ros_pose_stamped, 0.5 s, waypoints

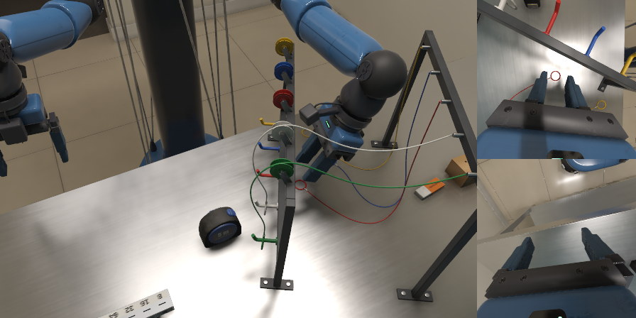R 355 -358 95, 8 -5 -100, 0 100 -5, 94. L 522 120 58, -7 -40 -91, -99 17 0, 36. Base. Camera 938 -180 659, -61 23 -76, 36 93 0
right_pose: {position: {x: 0.3554, y: -0.3581, z: 0.0946}, orientation: {x: -0.001, y: 0.999, z: -0.023, w: 0.039}}
right_gripper: {position: 0.0940}
left_pose: {position: {x: 0.5221, y: 0.1203, z: 0.0582}, orientation: {x: 0.629, y: -0.749, z: 0.134, w: 0.160}}
left_gripper: {position: 0.0362}
base: {forward: 0.0000, left: 0.0000, turn_left: 0.000}

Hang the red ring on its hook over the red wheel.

right_pose: {position: {x: 0.3553, y: -0.3580, z: 0.0946}, orientation: {x: -0.001, y: 0.999, z: -0.023, w: 0.039}}
left_pose: {position: {x: 0.5190, y: 0.1044, z: 0.0147}, orientation: {x: 0.629, y: -0.750, z: 0.134, w: 0.158}}
